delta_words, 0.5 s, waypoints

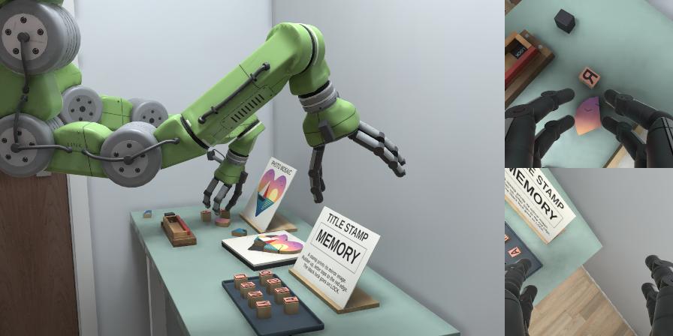R 176 248 1075, 44 88 19, 88 -37 -31, 126, tips 18 -74 147, 18 74 147, -18 74 147, -18 -74 147. L -105 480 1767, -35 91 24, 55 -1 84, 33, tips 18 24 147, 18 -24 147, -18 -25 147, -18 24 147. Base. Camera 1337, 0 21 98, 100 2 0

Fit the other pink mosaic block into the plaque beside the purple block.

R right 0 L down 23 near 2 tipaway 0 open 1i500500500m500500500r500501500 B500500500
